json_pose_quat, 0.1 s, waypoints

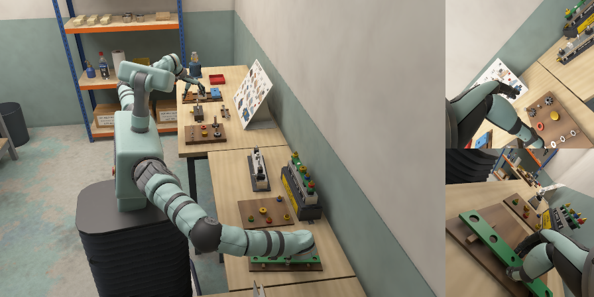R 471 -457 34, 0 0 -100, 27 96 0, 27, tips 12 18 104, 18 57 105, 3 58 105. L 351 422 265, 0 0 -100, -100 0 0, 81, tips 13 10 103, 18 -89 104, 3 -90 105. Base. Camera 57 -1152 1002, 22 80 -55, 96 -28 -1
{"right": {"position": [0.471, -0.457, 0.034], "rotation": [0.000, -0.137, -0.991, -0.002], "gripper": 0.027, "thumb": [0.012, 0.018, 0.104], "index": [0.018, 0.057, 0.105], "middle": [0.003, 0.058, 0.105]}, "left": {"position": [0.351, 0.422, 0.265], "rotation": [0.001, 0.707, -0.707, 0.000], "gripper": 0.081, "thumb": [0.013, 0.010, 0.103], "index": [0.018, -0.089, 0.104], "middle": [0.003, -0.090, 0.105]}, "base": [0.000, 0.000, 0.000]}

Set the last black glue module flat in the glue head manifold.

{"right": {"position": [0.471, -0.457, 0.035], "gripper": 0.007, "thumb": [0.016, 0.047, 0.095], "index": [0.017, 0.040, 0.100], "middle": [0.003, 0.046, 0.102]}}
